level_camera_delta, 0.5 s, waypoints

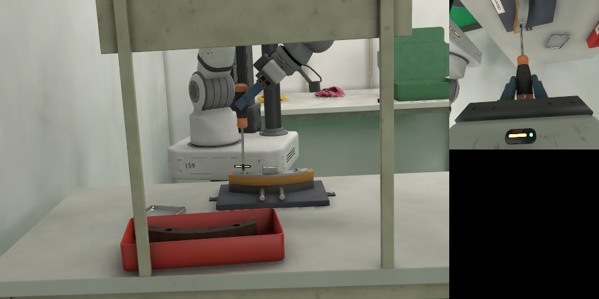R 32 178 1371, -74 65 17, -20 2 -98, 33. Camera 1255, -1 21 98, 100 6 0

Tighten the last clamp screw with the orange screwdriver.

R500498500500533499468
